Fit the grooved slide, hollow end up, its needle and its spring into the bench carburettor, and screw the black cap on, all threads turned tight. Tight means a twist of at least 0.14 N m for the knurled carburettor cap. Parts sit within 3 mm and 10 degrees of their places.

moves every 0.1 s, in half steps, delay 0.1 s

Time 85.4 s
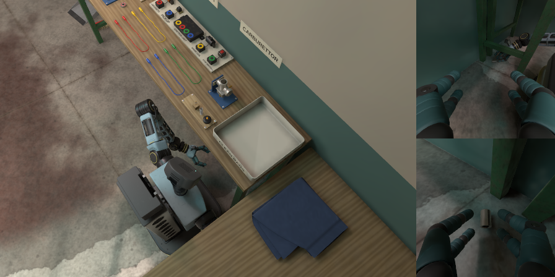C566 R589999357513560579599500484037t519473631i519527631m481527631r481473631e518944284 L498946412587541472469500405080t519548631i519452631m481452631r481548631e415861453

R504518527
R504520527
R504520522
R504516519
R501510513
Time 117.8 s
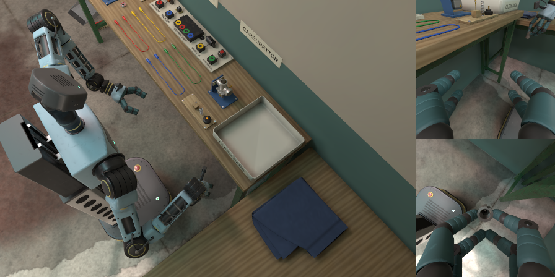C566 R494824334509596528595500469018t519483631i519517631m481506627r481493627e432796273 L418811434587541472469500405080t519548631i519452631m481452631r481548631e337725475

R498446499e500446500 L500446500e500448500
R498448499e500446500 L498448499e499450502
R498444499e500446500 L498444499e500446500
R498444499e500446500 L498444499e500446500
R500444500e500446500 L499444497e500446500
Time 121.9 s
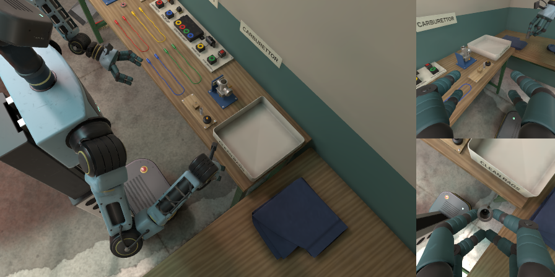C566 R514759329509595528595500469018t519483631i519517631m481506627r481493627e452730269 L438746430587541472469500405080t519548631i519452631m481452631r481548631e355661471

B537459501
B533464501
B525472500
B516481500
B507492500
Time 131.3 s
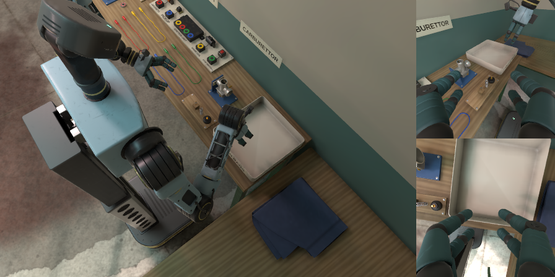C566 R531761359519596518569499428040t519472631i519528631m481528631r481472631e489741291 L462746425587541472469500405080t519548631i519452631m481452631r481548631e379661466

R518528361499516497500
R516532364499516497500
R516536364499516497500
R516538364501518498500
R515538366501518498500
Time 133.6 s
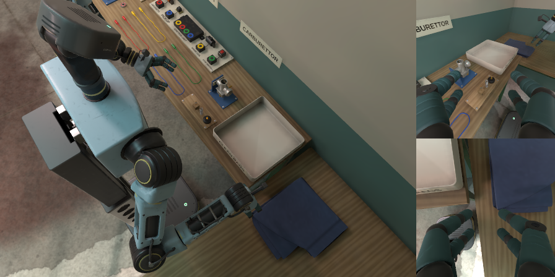C566 R538775307525596515551500414040t519472631i519528631m481528631r481472631e458726261 L462746425587541472469500405080t519548631i519452631m481452631r481548631e379661466

hold
L498502499499500502500
L498510499496500507500e483514496
L499518502492500512500e465526491
L500530500488500518500e448544487
L501540498485498526500e442560483
L506550494482496534500e440580479
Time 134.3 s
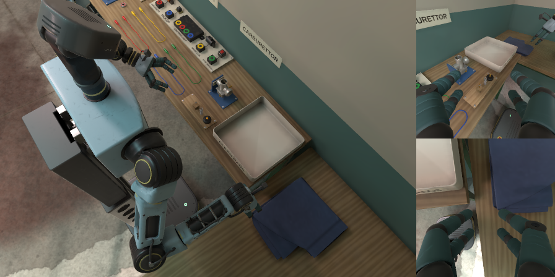C566 R538775307525596515551500414040t519472631i519528631m481528631r481472631e458727261 L462750425584546470470493405080t519548631i519452631m481452631r481548631e372667464

L512558489481496540500e448602477
L523564484481494547500e464624474
L535566480485492552500e489638476
L550562483492490555500e523646479
L563550482500486555500e558642485
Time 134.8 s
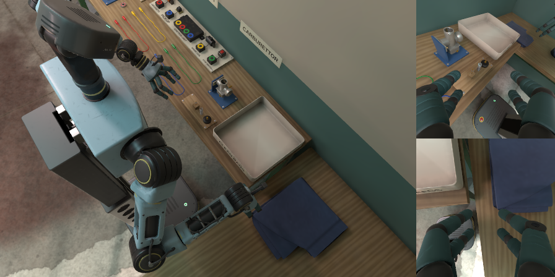C566 R538775307525596515551500414040t519472631i519528631m481528631r481472631e458726261 L466763422568565465479472406080t519548631i519452631m481452631r481548631e365693459

L573534484508484553500e590634488
L578514487517480550500e615618490
L579494493525478545500e631596491
L576474498532474538500e638570491
L567460504536474529500e635546491
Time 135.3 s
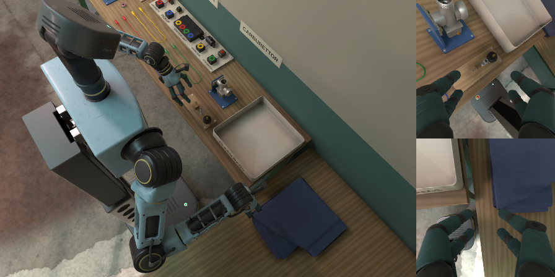C566 R538775307525596515551500414040t519472631i519528631m481528631r481472631e458726261 L481769420544587479502476403080t519548631i519452631m481452631r481548631e388717457

L558452507534474520500e622528490
L544454505530478513500e599514492
L530462506523482508500
L515474503
L504486501
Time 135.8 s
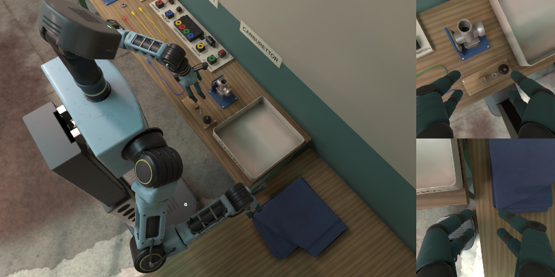C566 R539775307525596515551500414040t519472631i519528631m481528631r481472631e458726261 L492760422533594506520499402080t519548631i519452631m481452631r481548631e407720455

L500494500503498499500
hold
hold
hold
hold
hold
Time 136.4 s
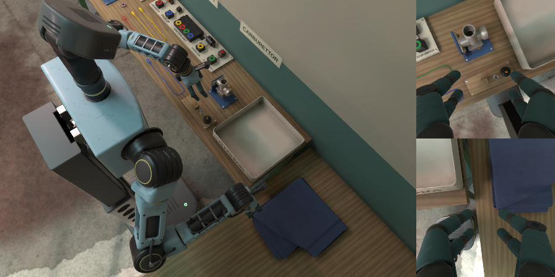C566 R539775307525596515551500414040t519472631i519528631m481528631r481472631e458726261 L492760422533594507521500402080t519548631i519452631m481452631r481548631e408720455

L496500499
hold
hold
L497500501
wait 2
L497510501t500490500i500510500m500509500r500491500
L497520501t500488500i500512500m500512500r500489500
L496530499t500488500i500512500m500511500r500489500
L496532499t500488500i500512500m500511500r500489500
L497534498t500488500i500512500m500512500r500488500
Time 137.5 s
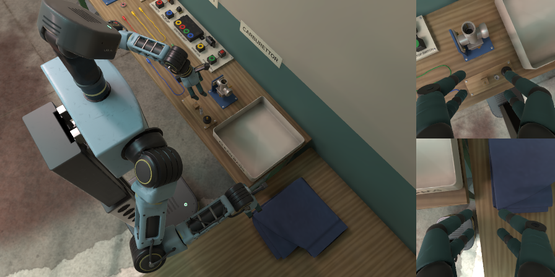C566 R539775307525596515551500414040t519472631i519528631m481528631r481472631e458726261 L492764422533594507521500402052t519533631i519465631m481464631r481536631e407721455

L498534499t500489500i500512500m500512500r500488500
L498534499t500495500i500505500m500507500r500493500
L497534501t500497500i500505500m500506500r500494500
L497534501t500497499i500504499m500504499r500495499
L497534501t500493498i500510497m500509497r500490497
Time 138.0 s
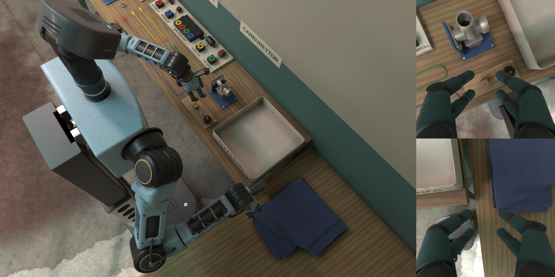C566 R539775307525596515551500414040t519472631i519528631m481528631r481472631e458726261 L492772422533594507521500402031t519523631i519476631m481476631r481524631e406723453

L497534498t500499500i500502500m500502500r500498500
L497532498t500502501i500499501
L498530499
L497528501502500501500
Lr500501500
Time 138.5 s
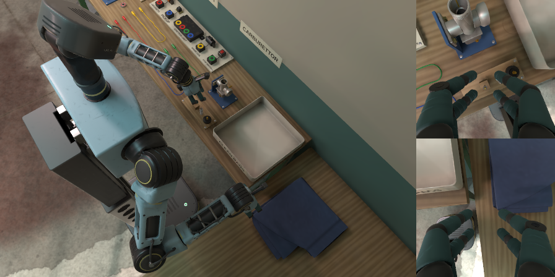C566 R539775307525596515551500414040t519472631i519528631m481528631r481472631e458726261 L492779422533594507521500402028t519522631i519478631m481478631r481522631e405724452

L497510501
hold
hold
hold
L498510499t500495500i500505500m500505500r500495500
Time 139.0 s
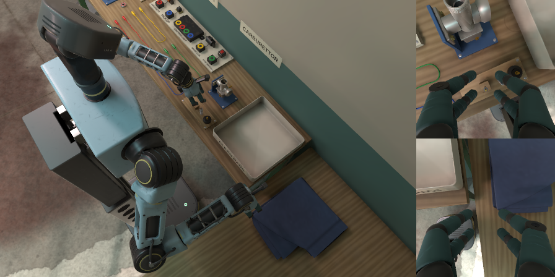C566 R539775307525596515551500414040t519472631i519528631m481528631r481472631e458726261 L492780422533594508521501402029t519522631i519478631m481478631r481523631e405725452

L498522499t500496499i500505499m500505499r500495499
L498530499t500496500i500505500m500504500r500496500
L498530499t500496499i500505498m500506498r500495498
L498520499t500501500i500500501m500501500r500500501
Lt500496499i500506498m500506498r500494498
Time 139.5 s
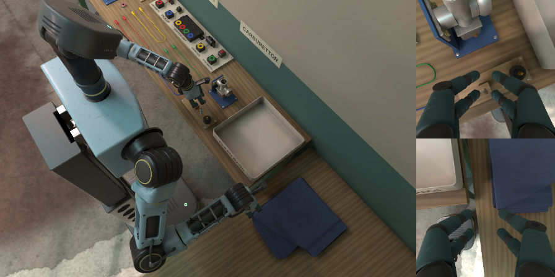C566 R539775307525596515551500414040t519472631i519528631m481528631r481472631e458726261 L492785422532594507521501402017t519517631i519484630m481484630r481517630e405726451

Lt500500501i500499501m500499501r500500501
L497500501
hold
Lt500501500
Lt500494500i500505500m500505500r500495500
Lm500505500
Lt500494500i500505500m500505500r500495500
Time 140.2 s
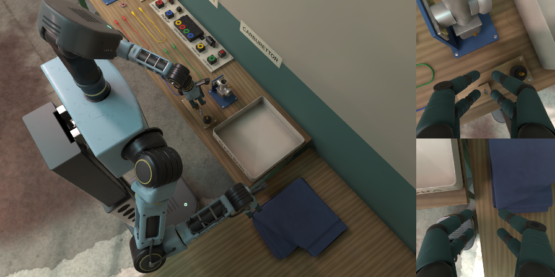C566 R539775307525596515551500414040t519472631i519528631m481528631r481472631e458726261 L492786422533594508521501402013t519514631i519485631m481486631r481514631e405726450

Lt500494500i500505500m500505500r500495500
Lt500494500i500505500m500505500r500495500
Lt500494500i500505500m500505500r500495500
L498492499i500505500m500501500r500499500
L498478499t500497498i500504498m500504498r500496498
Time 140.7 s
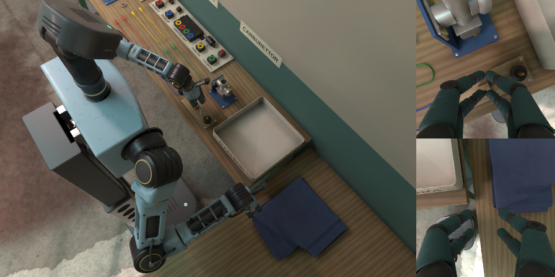C566 R539775307525596515551500414040t519472631i519528631m481528631r481472631e458726261 L492785422533594508521501402000t519506632i519492632m481491632r481509632e405726451

L498456499i500505497m500506497r500494497
L500436500t500497498
L505418503i500504498m500505498r500495498
L513402509
L526392515
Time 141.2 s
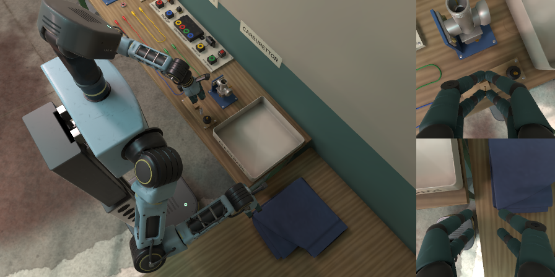C566 R539775307525596515551500414040t519472631i519528631m481528631r481472631e458726261 L493772423533594508521500402000t519505631i519492631m481492631r481508631e407723453

L539390521
L557404530
L576426541e569478498
L590452548t500498499i500503498e573480491
L599472554e575482485
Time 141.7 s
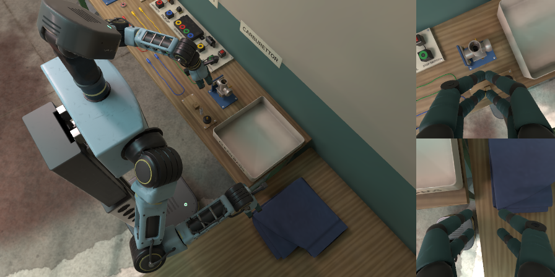C566 R539775307525596515551500414040t519472631i519528631m481528631r481472631e458726261 L504755429532594507521500402000t519505631i519492631m481492631r481508631e419717455

L594490550
L583502545
L562514534
L536524522
L515526510
